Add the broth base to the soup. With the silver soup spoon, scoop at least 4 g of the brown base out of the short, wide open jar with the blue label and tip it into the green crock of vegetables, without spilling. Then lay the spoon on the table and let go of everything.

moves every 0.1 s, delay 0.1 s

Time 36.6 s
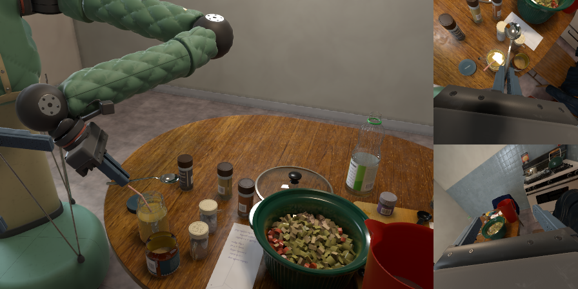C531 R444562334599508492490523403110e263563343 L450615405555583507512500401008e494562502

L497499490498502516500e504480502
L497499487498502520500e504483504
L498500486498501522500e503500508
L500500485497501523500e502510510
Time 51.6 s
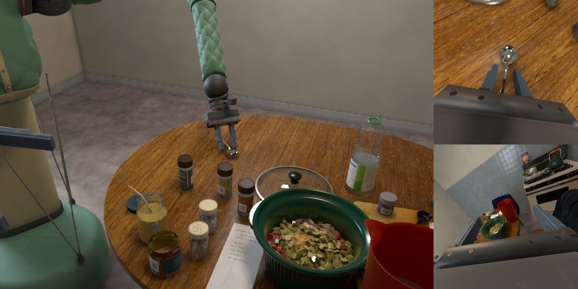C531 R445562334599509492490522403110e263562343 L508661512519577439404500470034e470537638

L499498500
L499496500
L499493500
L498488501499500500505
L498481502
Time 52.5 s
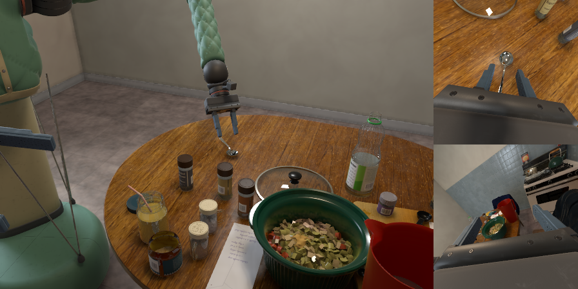C531 R445562334599509492490522403110e263562343 L507644515519577439405500470053e462529647

L494457514500500500505
L495463512
L496471509
L498480506
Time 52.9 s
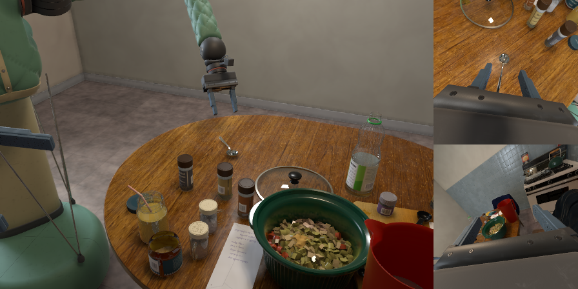C531 R445562334599508492490522403110e264562343 L505629520519577439405500470058e453521654

L498488503
hold
L499498501500500500503
hold
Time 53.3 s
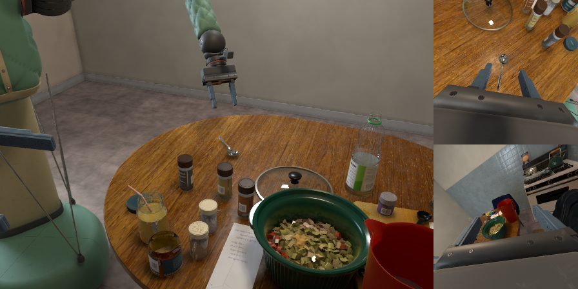C531 R445562334599509492490522403110e264562343 L505626521519577439404499470058e451519655

hold
hold
hold
hold
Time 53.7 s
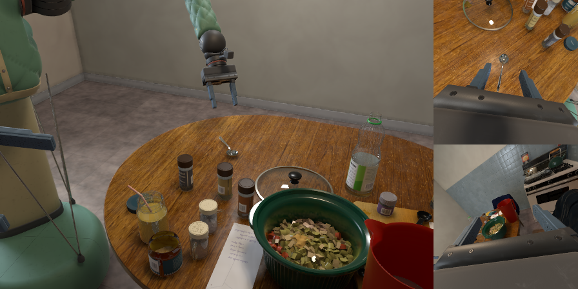C531 R445562334599509492490522403110e264562343 L505626521519577439405499470061e451519655

hold
hold
hold
hold
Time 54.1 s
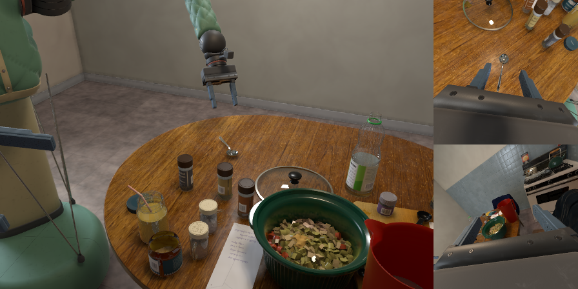C531 R445562334599509492490522403110e264562343 L505626521519577439405499470061e451519655

done
